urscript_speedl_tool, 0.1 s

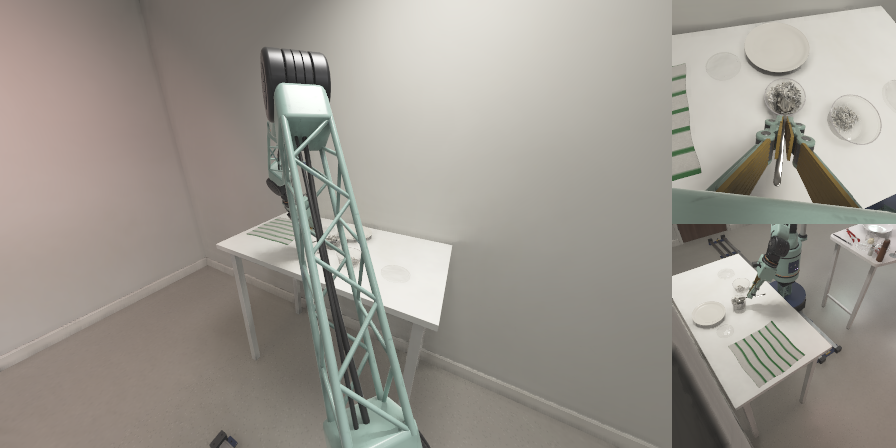R -76 480 972, 41 86 31, 60 0 -80, 6. Base. Camera 1474, 0 39 92, 100 0 0

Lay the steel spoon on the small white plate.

speedl(in_tool([-0.012, 0.009, -0.047, 0.01, 0.68, 0.00]), a=5)
rq_move(255)
set_base([0.000, 0.000, 0.00])
